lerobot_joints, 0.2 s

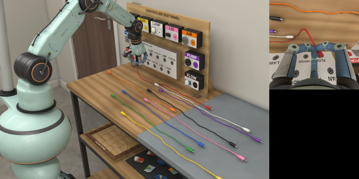R joints -7 41 81 5 40 -58, 614 100 105, 18 9 -98, 46 87 17, 0, tips 0 0 131, 9 8 131, -8 5 131. Torso joints 290. Base. Camera -431 -1259 828, 53 72 -45, 79 -62 -7
{"j1.pos": -7.5, "j2.pos": 41.1, "j3.pos": 81.2, "j4.pos": 4.8, "j5.pos": 40.2, "j6.pos": -57.7, "grip.pos": 0, "thumb_x.pos": 0.0, "thumb_y.pos": -0.4, "thumb_z.pos": 131.0, "index_x.pos": 9.3, "index_y.pos": 8.0, "index_z.pos": 131.4, "middle_x.pos": -8.1, "middle_y.pos": 5.1, "middle_z.pos": 130.6, "t1.pos": 290.2, "forward.pos": 0.0, "left.pos": 0.0, "turn_left.pos": 0.0}

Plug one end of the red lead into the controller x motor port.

{"j1.pos": -5.6, "j2.pos": 36.6, "j3.pos": 87.8, "j4.pos": 2.1, "j5.pos": 34.9, "j6.pos": -40.6, "grip.pos": 10, "thumb_x.pos": 0.0, "thumb_y.pos": 16.1, "thumb_z.pos": 116.2, "index_x.pos": -12.3, "index_y.pos": -7.1, "index_z.pos": 109.5, "middle_x.pos": 12.5, "middle_y.pos": -7.1, "middle_z.pos": 110.5, "t1.pos": 290.2, "forward.pos": -0.2, "left.pos": 0.0, "turn_left.pos": 0.0}
